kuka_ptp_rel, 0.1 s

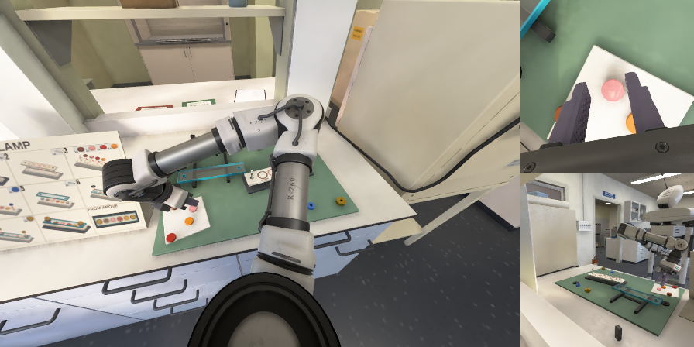R joints 16 112 -90 129 -92 96 136, 565 245 64, 42 -17 -89, -38 -92 0, 35. Torso joints 624. Base. Head 3 46. Camera 251 4 517, 70 3 -71, 5 -100 0

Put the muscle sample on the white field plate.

PTP_REL {A1 -0.23, A2 -0.57, A3 -1.26, A4 0.35, A5 -1.12, A6 -0.52, A7 0.59}
